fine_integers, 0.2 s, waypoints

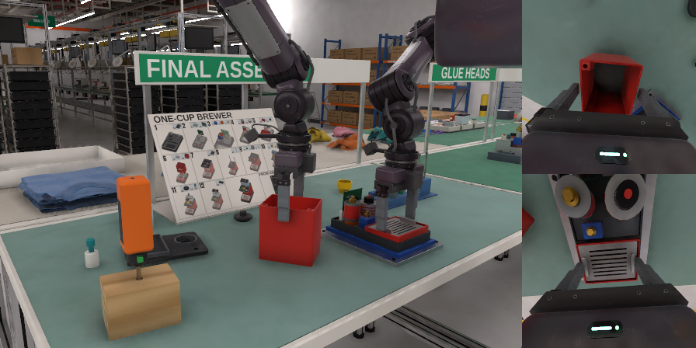R 242 0 65, 0 -1 -100, 0 -100 1, 93. L 353 211 107, 0 0 -100, 56 -83 0, 110. Base. Camera -271 778 374, 77 -60 -23, -61 -79 1
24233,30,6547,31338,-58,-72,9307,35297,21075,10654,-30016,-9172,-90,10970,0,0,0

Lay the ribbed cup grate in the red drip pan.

24316,244,6621,31390,9,-124,8500,35255,21197,10736,-30067,-9193,76,10970,28,24,1
